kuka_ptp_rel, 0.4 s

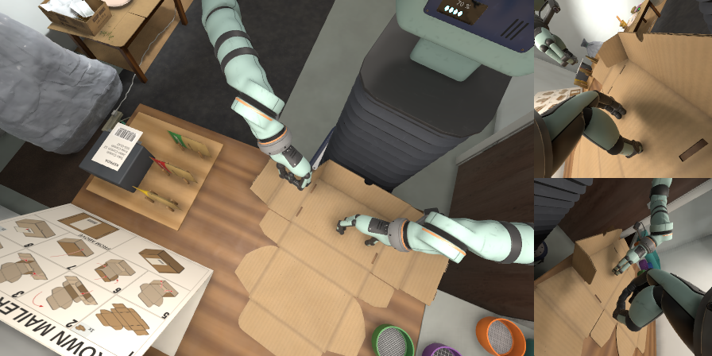R joints 49 60 -53 110 100 -57 -32, 453 -141 108, 26 3 -97, -2 100 2, 0, tips 15 35 90, 16 44 92, 5 36 62. L joints 48 41 -62 98 76 -52 -17, 449 49 15, 22 0 -97, -8 100 -2, 51, tips 11 -7 105, 16 -70 105, 4 -71 105. Torso joints 262. Base. Camera 633 -72 662, -27 -20 -94, -56 83 -2

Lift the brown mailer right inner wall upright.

R: PTP_REL {A1 -0.07, A2 0.12, A3 0.03, A4 0.44, A5 -0.37, A6 0.07, A7 0.39}
R: SET_thumb({thumb_x -0.3, thumb_y -0.6, thumb_z -1.0})
R: SET_index({index_x -0.4, index_y -1.0, index_z -0.2})
R: SET_middle({middle_x 0.1, middle_y -0.2, middle_z -3.6})
L: PTP_REL {A1 0.39, A2 1.01, A3 0.59, A4 2.41, A5 0.07, A6 -0.59, A7 1.63}
L: GRIP(50.4)
